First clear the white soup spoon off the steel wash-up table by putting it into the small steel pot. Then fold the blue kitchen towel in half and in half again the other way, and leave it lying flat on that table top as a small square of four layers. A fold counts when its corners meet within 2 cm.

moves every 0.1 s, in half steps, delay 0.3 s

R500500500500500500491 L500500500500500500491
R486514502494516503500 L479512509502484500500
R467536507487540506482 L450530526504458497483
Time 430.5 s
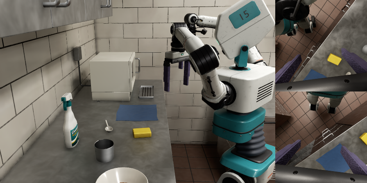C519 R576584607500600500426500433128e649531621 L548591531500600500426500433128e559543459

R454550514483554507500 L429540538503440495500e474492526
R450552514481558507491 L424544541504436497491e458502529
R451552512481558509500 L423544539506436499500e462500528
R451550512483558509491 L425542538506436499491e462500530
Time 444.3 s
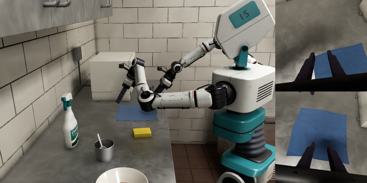C519 R523643625443582501502500600039e626549624 L472638611457590508513497599039e516605537

L504522552498490490500
L504518536
L501508516502498498500
hold
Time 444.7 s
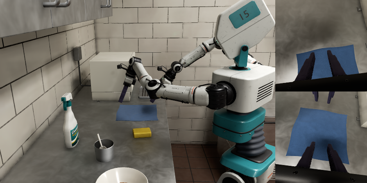C519 R523643625443582501502500600039e626549624 L474643624465594501503500600039e528598557

L498502500
R500502500 L500504502
R500520500e495512505 L500524500
R498546500e488526512 L500548500
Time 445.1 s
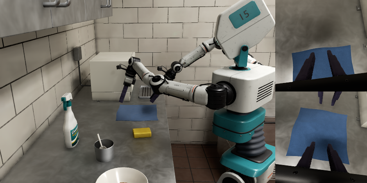C519 R523643625443582501502500600039e626549624 L474644626466594501502500600039e530596560

R498560502e482534517 L498562500
R498560502e482534515 L498558502
R500546502e485528510 L500546500
R500534500e490520504 L500534500
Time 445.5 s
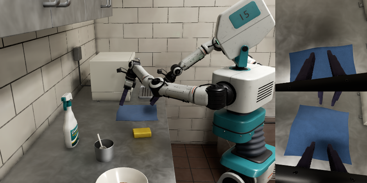C519 R523651625443582501502500600039e623554626 L474652626466594501502500600039e529601559

R500526500e492514501 L500528500
R500524500e492514501 L500526500
R500516500e496508501 L500516500
Re498502500
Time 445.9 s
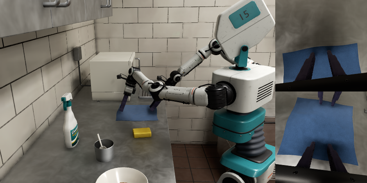C519 R523660625443582501502500600039e621559627 L474661626466594501502500600039e529606558

hold
hold
R502504500500500500490 L500504500500500500490
R502504500500500500490 L500504500500500500490
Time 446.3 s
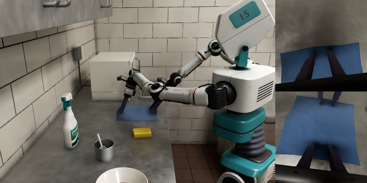C519 R522661625442582501502500600039e620560628 L474662626466594501502500600039e529606558

R502504500500500498490 L500506500500500498490
hold
R500504500500500498493 L500504500500500500490
hold
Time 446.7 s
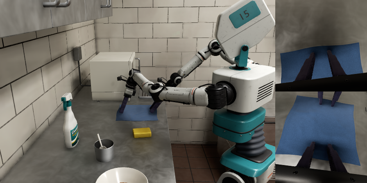C519 R523661625442582501502500600031e620559628 L474662626466594501502500600033e529606558

hold
L498506500500500500496
L498504500500500500503
hold
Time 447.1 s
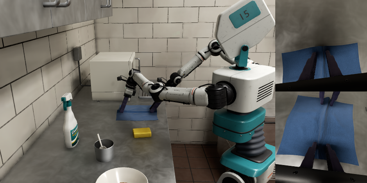C519 R523661625443582501502500600024e620560628 L474662626466594501502500600023e529606558

R500504500500500500490 L500506500500500498490
hold
hold
hold
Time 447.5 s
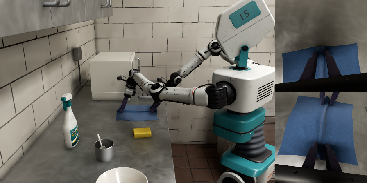C519 R523661625442582501502500600014e620559628 L474662626466594501502500600026e529606558

hold
hold
R500504500500500498493 L500504500500500500493
R500504500500500498493 L500504500500500500493
R502504500500500498493
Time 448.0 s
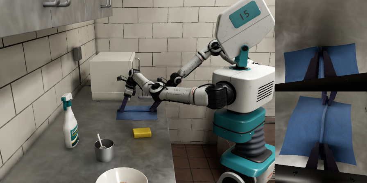C519 R523661625442582501502500600014e620559627 L474662626466594501502500600013e529606558

hold
hold
R500504500500500500500
hold
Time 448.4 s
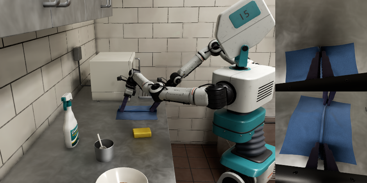C519 R523661625443582501502500600007e620560628 L474662626466594501502499600006e529606558

hold
hold
hold
hold
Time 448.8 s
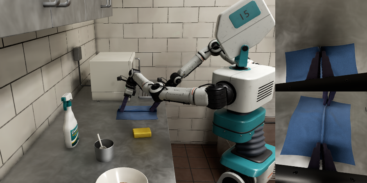C519 R523661625442582501502500600007e620559627 L474662626466594501502499600006e529606558

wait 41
R502504500500500498532 L498504500498500500533
hold
hold
hold
hold
hold
hold
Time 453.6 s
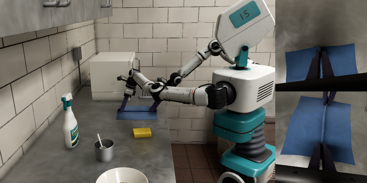C519 R523661625442582501502500600019e620559628 L474662626466594501502500600027e530606559

hold
R500496498 L500496498
R499490496e507496503 L499490496
R499496496e503502504 L499498494
R499510496e498506502 L501510496
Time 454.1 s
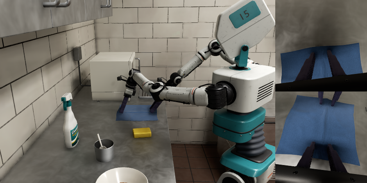C519 R523661625443582501502500600039e620559628 L474662626466594500502500600039e530606559

R500512498e496506501
Re498502500
hold
hold
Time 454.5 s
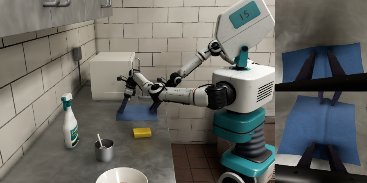C519 R522661624443582501502500600039e620560628 L474662626465594501502500600039e529607557

R502504500500500500490 L500504498500500498490
R502504500500500500490 L500504498500500498490
R500504500500500500490 L500504498500500500490
hold
R500504500500500498496 L498504500500500500496
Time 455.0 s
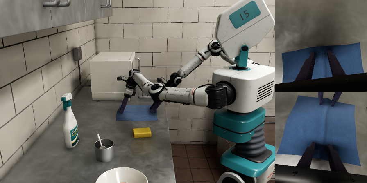C519 R523661624442582501502500600039e620560628 L474662625466594501502500600039e529607557

hold
hold
hold
hold
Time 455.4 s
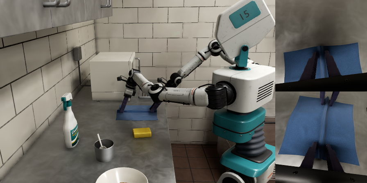C519 R523661624442582501502500600029e620560628 L474662625466594501502500600025e528607557

hold
R500504502500500500490 L500504500500500500490
hold
R502504500500500500497
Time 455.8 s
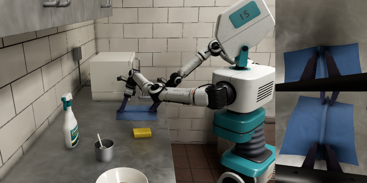C519 R523661624442582501502500600025e620560628 L474662625466594501502500600025e528607557

hold
L498504498500500498495
hold
L500504500
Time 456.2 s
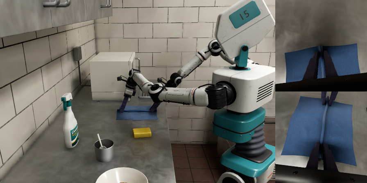C519 R523661624442581501502500600012e620560628 L474662625466594501502500600015e528607557

hold
R500506500500500498494 L500504500500500500494
R500506500500500498494 L500504500500500500494
R500504500500500498494 L498504500500500500495
